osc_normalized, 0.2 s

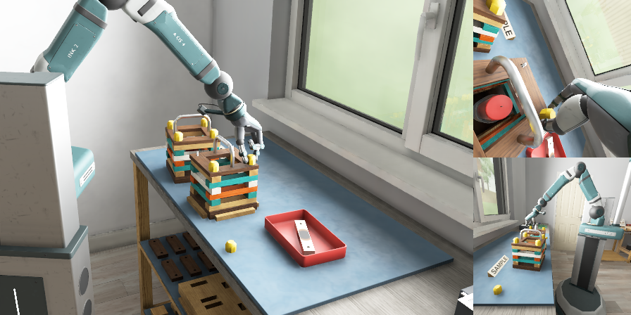R 272 -504 175, -27 -12 -96, 72 -69 -11, 12, tips 16 27 125, 15 66 126, 7 43 74. Base. Camera -1036 -506 714, 92 3 -38, 4 -100 3

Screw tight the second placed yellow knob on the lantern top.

[0.000, -0.004, 0.001, 0.184, -0.251, -0.525, 1.00, 0.004, 0.098, -0.035, 0.011, -0.101, -0.033, 0.000, -0.001, -0.011, 0.000, 0.000, 0.000]
